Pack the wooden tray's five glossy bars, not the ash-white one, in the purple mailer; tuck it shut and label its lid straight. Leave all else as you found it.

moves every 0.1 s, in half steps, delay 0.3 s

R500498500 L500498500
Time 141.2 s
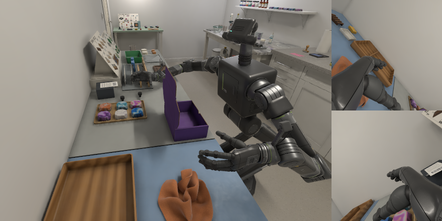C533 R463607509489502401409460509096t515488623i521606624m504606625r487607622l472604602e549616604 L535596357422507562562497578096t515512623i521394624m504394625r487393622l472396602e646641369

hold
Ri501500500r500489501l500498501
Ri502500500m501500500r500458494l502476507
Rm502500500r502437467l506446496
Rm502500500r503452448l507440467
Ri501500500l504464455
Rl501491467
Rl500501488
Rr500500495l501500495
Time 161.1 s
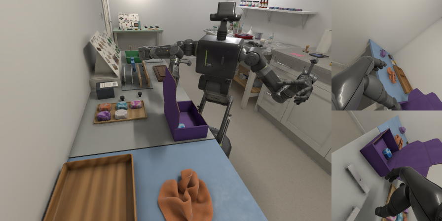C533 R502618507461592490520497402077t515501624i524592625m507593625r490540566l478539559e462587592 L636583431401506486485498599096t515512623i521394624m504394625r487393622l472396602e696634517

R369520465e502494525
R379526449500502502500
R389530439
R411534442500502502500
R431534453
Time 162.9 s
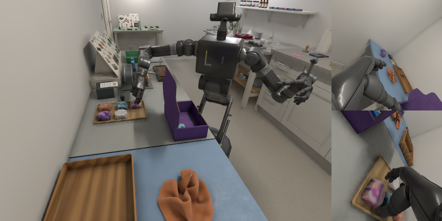C533 R455631492460591491518499402077t515501624i524592625m507593625r490540566l478539559e462589597 L635584431401506485485498599096t515512623i521394624m504394625r487393622l472396602e696634517

R498504501498502500500
R494512501
R493522503
R496526501
R500524502
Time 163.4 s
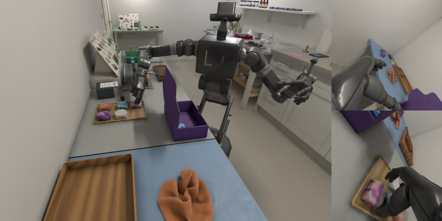C533 R454633492460591491517498401077t515501624i524592625m507593625r490540566l478539559e462590597 L636584431401506485485498599096t515512623i521394624m504394625r487393622l472396602e696634517

R500516500
R500508500
hold
hold
hold
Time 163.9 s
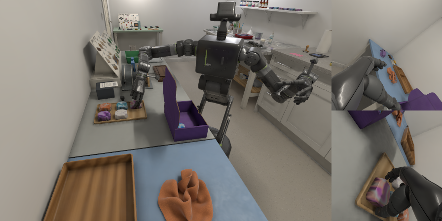C533 R454637492460591491517498402077t515501624i524592625m507593625r490540566l478539559e463591597 L635584431401506485485498599096t515512623i521394624m504394625r487393622l472396602e696634517

R500502502500502500500t500505500i500494500m500495500
R500504502502502500500t500511500i500488500m500489500
R501506502t500512500i500487500m500488500
R500506500t500499500i500501500m500489500
R500508502t501508500i499497500m500499499r500500499
Rt502517500i499493500m500497499r500500497l501501498
Rt503525499i499490500m500494499
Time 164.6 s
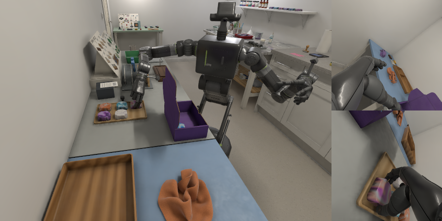C533 R454638492460591492516498401065t514505624i524585625m506584626r490540566l478539559e463592597 L636584431401506485485498599096t515512623i521394624m504394625r487393622l472396602e696634517

R500500500t503522499m500492499r500500497l501501497
R500490500t503522498i499488499m500490498r500500497
R500474500r500500497l500500498
R505450505r500500497l500500498
R516430512
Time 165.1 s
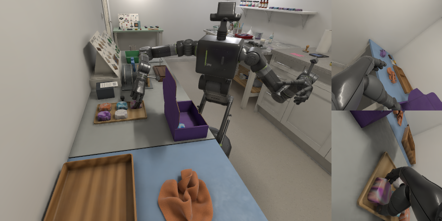C533 R454638492460591492516499401064t514506625i524586625m506585625r490540562l479540556e463592597 L636584431401506485485498599096t515512623i521394624m504394625r487393622l472396602e696634517

R537426525500498498500t500522498m500491499r500501497l500501498e497470520
R557434538
R581452550500498498500l500501498
R598468556500498498500
R611478551500498498500r500501499l500501498
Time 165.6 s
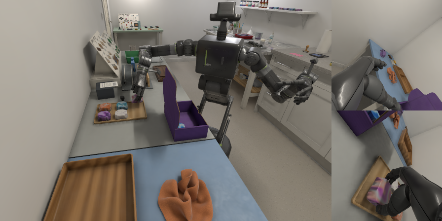C533 R459625495460592492517499401063t515506624i524586625m506585625r490541558l478541553e462586600 L635583431401506485485498599096t515512623i521394624m504394625r487393622l472396602e696634517

R616482540500498498500
R624484525
R624486513r499501499e497500436
R614486494e499500407
R599488474e504502390
